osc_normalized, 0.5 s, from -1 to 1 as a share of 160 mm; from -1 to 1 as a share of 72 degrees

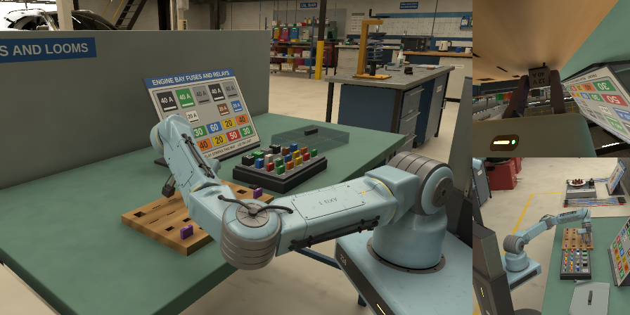R 510 -274 40, -34 -51 -79, 84 -55 -1, 34. Base. Camera 576 676 429, -16 -93 -33, -99 17 0

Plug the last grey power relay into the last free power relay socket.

[-0.002, -0.002, -0.004, 0.000, 0.000, 0.000, 0.50, 0.000, 0.000, 0.000]
